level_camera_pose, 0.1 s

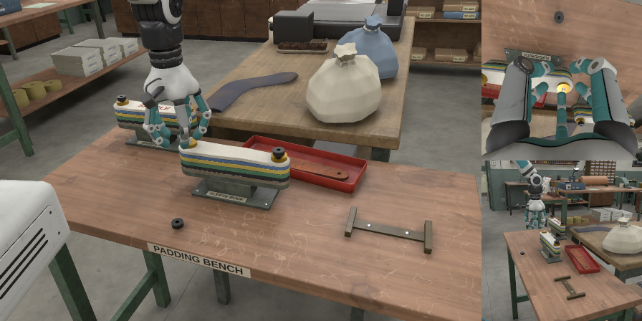R -149 368 706, 0 100 1, -39 0 92, 51, tips 0 -34 147, 32 -10 146, 20 27 147, -20 27 147, -32 -10 147. Base. Camera 1333, -3 53 85, 100 6 0
R463592427500600501461500592051t500500500i500500500m500500500r500500500l500500500 B500500500

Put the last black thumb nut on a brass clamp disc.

R462593420500600500425500566052m501500500
